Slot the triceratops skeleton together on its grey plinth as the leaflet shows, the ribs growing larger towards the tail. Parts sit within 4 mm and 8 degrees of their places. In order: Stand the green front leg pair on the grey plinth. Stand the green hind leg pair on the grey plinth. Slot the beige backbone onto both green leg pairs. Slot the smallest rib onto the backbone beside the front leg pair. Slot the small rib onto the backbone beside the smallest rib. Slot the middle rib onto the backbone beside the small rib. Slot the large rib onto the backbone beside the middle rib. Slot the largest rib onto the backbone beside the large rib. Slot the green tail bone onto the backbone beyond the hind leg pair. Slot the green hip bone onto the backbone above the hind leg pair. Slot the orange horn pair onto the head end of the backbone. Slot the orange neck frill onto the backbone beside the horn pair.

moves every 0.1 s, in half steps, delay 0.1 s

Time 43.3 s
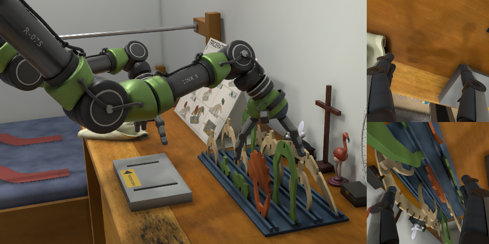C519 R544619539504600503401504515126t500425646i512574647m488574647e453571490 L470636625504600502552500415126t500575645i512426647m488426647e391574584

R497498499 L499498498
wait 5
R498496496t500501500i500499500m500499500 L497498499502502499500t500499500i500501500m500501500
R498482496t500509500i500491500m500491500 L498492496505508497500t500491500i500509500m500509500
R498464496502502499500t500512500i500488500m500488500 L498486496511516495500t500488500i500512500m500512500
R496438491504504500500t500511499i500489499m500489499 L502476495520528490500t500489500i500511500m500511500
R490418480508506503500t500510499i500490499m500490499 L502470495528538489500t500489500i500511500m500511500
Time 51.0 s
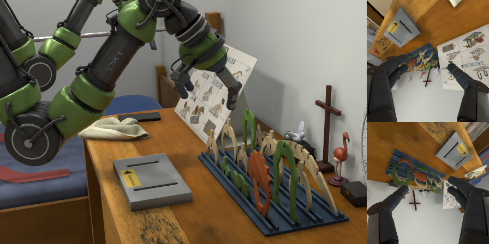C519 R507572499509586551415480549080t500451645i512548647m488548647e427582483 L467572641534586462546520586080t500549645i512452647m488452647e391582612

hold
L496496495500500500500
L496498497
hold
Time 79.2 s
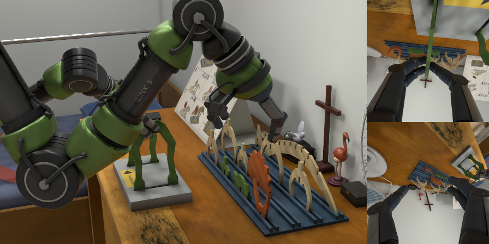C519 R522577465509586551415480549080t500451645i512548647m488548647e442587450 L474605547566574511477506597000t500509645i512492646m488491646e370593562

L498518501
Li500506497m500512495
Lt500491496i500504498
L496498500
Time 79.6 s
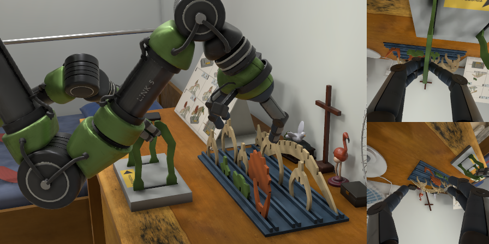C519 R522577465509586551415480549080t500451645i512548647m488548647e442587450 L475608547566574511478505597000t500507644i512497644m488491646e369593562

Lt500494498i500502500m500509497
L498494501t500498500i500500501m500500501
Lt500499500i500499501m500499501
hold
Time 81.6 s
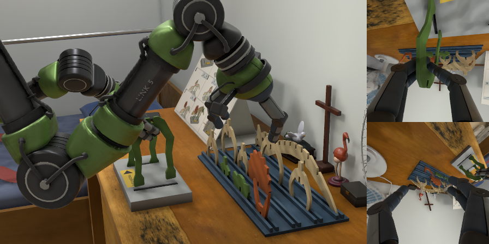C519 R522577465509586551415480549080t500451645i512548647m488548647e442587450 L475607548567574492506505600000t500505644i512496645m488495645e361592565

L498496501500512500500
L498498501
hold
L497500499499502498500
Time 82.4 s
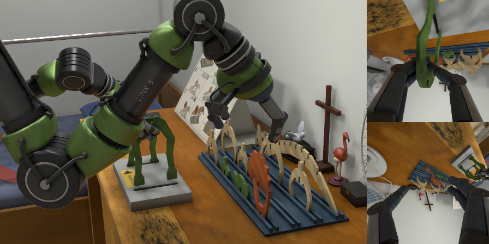C519 R522577465509586551415480549080t500451645i512548647m488548647e442587450 L475607547566574487514506599000t500505644i512496645m488495645e358591565

hold
hold
hold
hold
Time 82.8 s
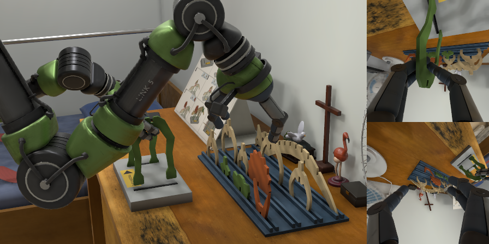C519 R522577465509586551415480549080t500451645i512548647m488548647e442587450 L475607548566574487514506599000t500505644i512496645m488495645e358591565

hold
hold
hold
hold
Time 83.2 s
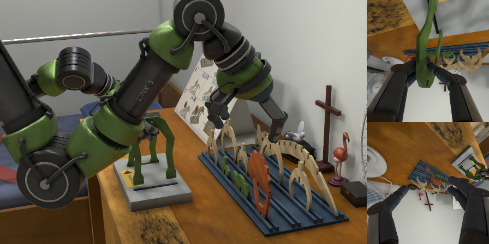C519 R522577465509586551415480549080t500451645i512548647m488548647e442587450 L475607548566574487514506599000t500505644i512496645m488495645e358591565

hold
hold
hold
hold
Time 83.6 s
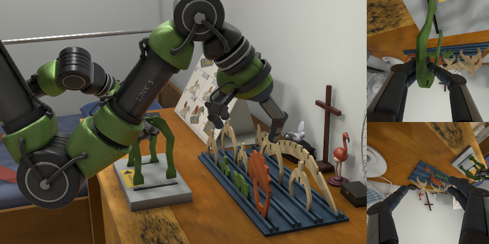C519 R522577465509586551415480549080t500451645i512548647m488548647e442587450 L475607548566574487514506599000t500505644i512496645m488495645e358591565

hold
hold
hold
hold
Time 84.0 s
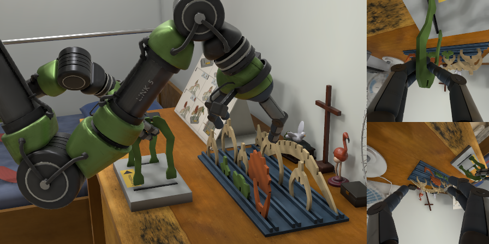C519 R522577465509586551415480549080t500451645i512548647m488548647e442587450 L475607548566574487514506599000t500505644i512496645m488495645e358591565

hold
hold
L497500499
L499500498
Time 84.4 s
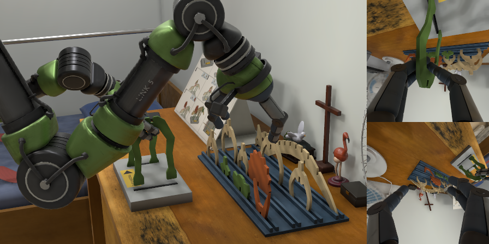C519 R522577465509586551415480549080t500451645i512548647m488548647e442587450 L475607548566574487514506599000t500505644i512496645m488495645e358591565

L498500496
L498500496500502500500
L497502495
L497502495500504500500
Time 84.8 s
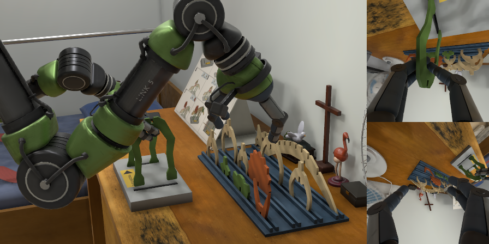C519 R522577465509586551415480549080t500451645i512548647m488548647e442587450 L475607547566574486514506599000t500505644i512496645m488495645e358591565

L498502492
L498502492
L498502492500502500500
hold
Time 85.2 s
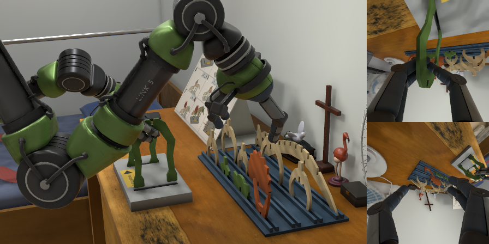C519 R522577465509586551415480549080t500451645i512548647m488548647e442587450 L475608546565574485516506599000t500505644i512496645m488495645e358591565

L498500496500502500500
hold
L497500499
hold
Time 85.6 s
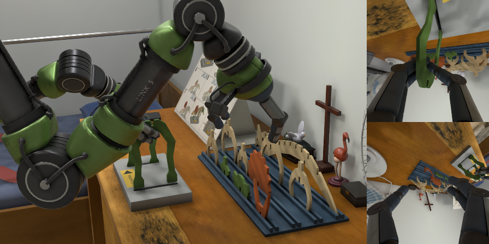C519 R522577465509586551415480549080t500451645i512548647m488548647e442587450 L475608545565574485517506598000t500505644i512496645m488495645e358592565

L497502499
hold
L497502499
L496502502
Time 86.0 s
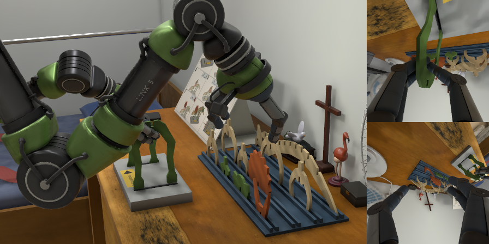C519 R522577465509586551415480549080t500451645i512548647m488548647e442587450 L475609545565574485517506598000t500505644i512496645m488495645e358592565

L496504502
hold
L498502501
L498502501
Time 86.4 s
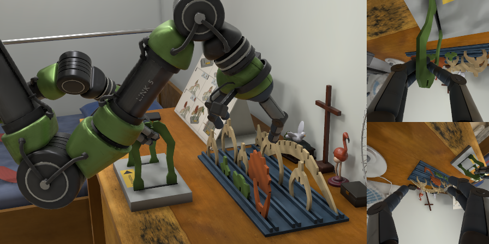C519 R522577465509586551415480549080t500451645i512548647m488548647e442587450 L475609545565574485517506598000t500505644i512496645m488495645e358591565

L498504501
L497506499
L497506499
L497508499
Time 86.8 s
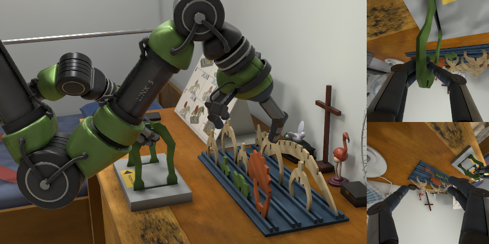C519 R522577465509586551415480549080t500451645i512548647m488548647e442587450 L475610545565574485517506598000t500505644i512496645m488495645e358591565

L498510501t500497499i500502499m500502499
L498510501t500496499i500503499m500503499
L498510501t500494497i500504498m500504498
L498510501t500493497i500505498m500505498
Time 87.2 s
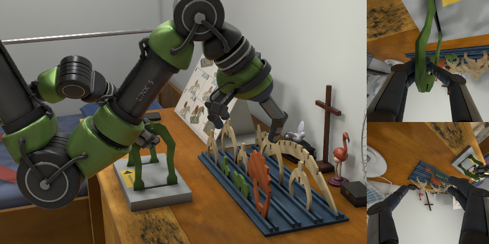C519 R522577465509586551415480549080t500451645i512548647m488548647e442587450 L475612545565574485517506598000t500504644i512496645m488496645e357591566

L498508501t500492496i500506497m500506497
Lt500492496i500506497m500507497
L497502499t500497499i500502499m500502499
Lt500501501i500499501m500499501
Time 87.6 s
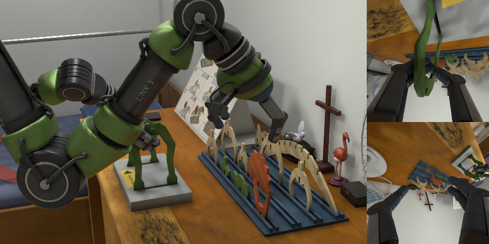C519 R522577465509586551415480549080t500451645i512548647m488548647e442587450 L475613545565574485517506598000t500503643i512497645m488497645e357591566

Lt500501501
hold
Li500501500m500501500
Lt500499500
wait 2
Lt500501500i500499500m500499500
Lt500508501i500492501m500492501
Lt500515501i500486501m500486501
Lt500514500i500486500m500487500
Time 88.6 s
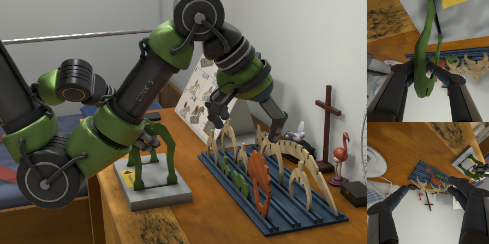C519 R522577465509586551415480549080t500451645i512548647m488548647e442587450 L475613545565574485517506598000t500507645i512494646m488493646e357591566

Lt500509500i500491500m500491500
hold
hold
hold
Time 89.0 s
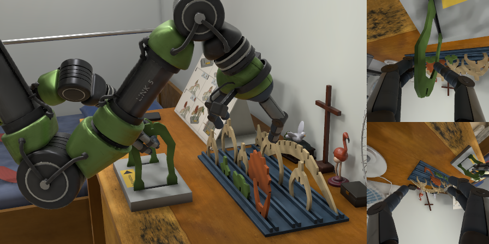C519 R522577465509586551415480549080t500451645i512548647m488548647e442587450 L475613545565574485517506598023t500521645i512480647m488480647e357591566

hold
L498496501500498500500
L497494499502492499500
L497488499504488500500
L497484499506480499500
L496478497506474499500
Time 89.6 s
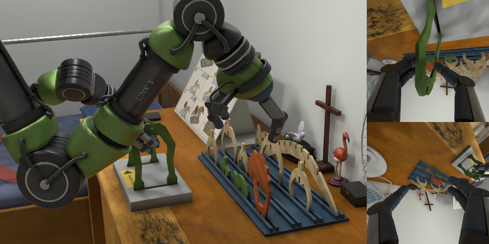C519 R522577465509586551415480549080t500451645i512548647m488548647e442587450 L475613545566574488513505599023t500521645i512480647m488480647e358591566

L496476497508468498500
L496472497509466500500
L496472497511466499500
L496470497509466500500
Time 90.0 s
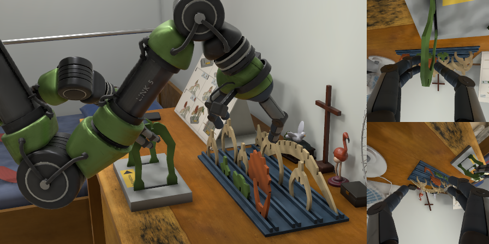C519 R522577465509586551415480549080t500451645i512548647m488548647e442587450 L475609545567574502496500600023t500521645i512480647m488480647e365593564

L497474499509468500500
L499476498506472499500
L497484499506480499500
L497488499504486500500
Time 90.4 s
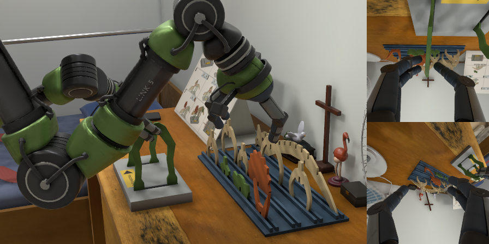C519 R522577465509586551415480549080t500451645i512548647m488548647e442587450 L475604545565574519478495597023t500521645i512480647m488480647e373593560

hold
hold
hold
hold
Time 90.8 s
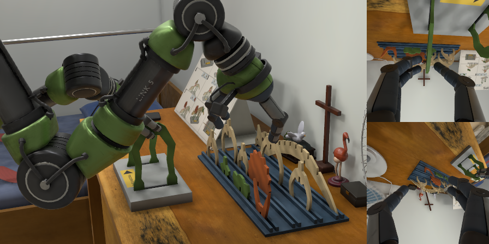C519 R522577465509586551415480549080t500451645i512548647m488548647e442587450 L475603545564573524472493596023t500521645i512480647m488480647e376594559

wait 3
Lt500495500i500505500m500506500
L496498502
Lt500495500i500505500m500506500
Lt500495500i500505500m500506500
Lt500495500i500505500m500506500
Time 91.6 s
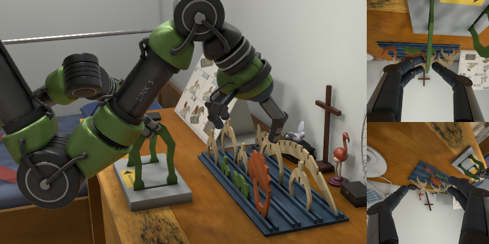C519 R522577465509586551415480549080t500451645i512548647m488548647e442587450 L475603545564573524472493596014t500516645i512485647m488485647e376594559

Lt500495500i500505500m500506500
Lt500495500i500505500m500506500
Lt500497500i500505500m500503500
Lt500500499i500503500m500501499
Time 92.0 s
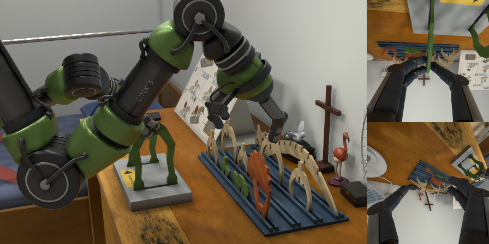C519 R522577465509586551415480549080t500451645i512548647m488548647e442587450 L475603545564573524472493596004t500511646i512490647m488491648e376594559

Lt500490495i500507497m500509496
Lt500481490i500513493m500516492
Lt500475486i500518490m500521490
Lm500520490
Li500518491
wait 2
L497498504495502498500
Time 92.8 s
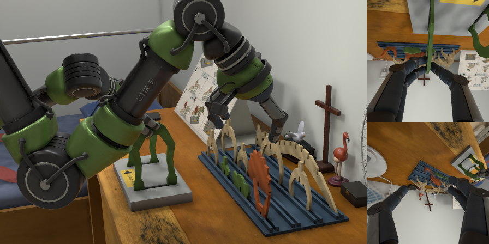C519 R522577465509586551415480549080t500451645i512548647m488548647e442587450 L475603545564573524472493596000t500509644i512492646m488492647e376594559

L497498508490504498500
L498498514486506498500
L496500515486506498500
L496500515486506498500
